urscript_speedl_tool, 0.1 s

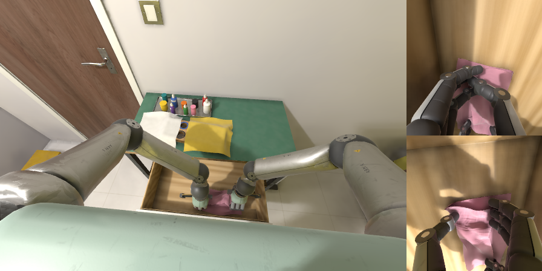R 168 854 173, 0 100 -1, -10 -1 -100, 58, tips 0 -38 145, 23 35 146, 0 37 146, -23 36 146. L -11 852 158, 1 100 -1, 10 1 100, 0, tips 0 -3 140, 23 6 141, 0 -16 149, -23 7 141. Base. Head 5 56. Camera 1491, 0 83 56, 100 0 0

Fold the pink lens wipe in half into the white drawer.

speedl(in_tool([0.003, 0.009, 0.001, 0.00, 0.00, 0.00]), a=5) # right
rq_move(119) # right
set_thumb([0.000, 0.017, -0.001]) # right
set_index([0.000, -0.014, 0.000]) # right
set_middle([0.000, -0.025, -0.002]) # right
set_ring([0.000, -0.009, -0.001]) # right
speedl(in_tool([0.000, 0.000, 0.000, 0.00, 0.00, 0.00]), a=5) # left
rq_move(255) # left
set_thumb([0.000, 0.000, 0.000]) # left
set_index([0.000, 0.000, 0.000]) # left
set_middle([0.000, 0.000, 0.000]) # left
set_ring([0.000, 0.000, 0.000]) # left
set_base([0.000, 0.000, 0.00])
set_head([0.00, 0.00])
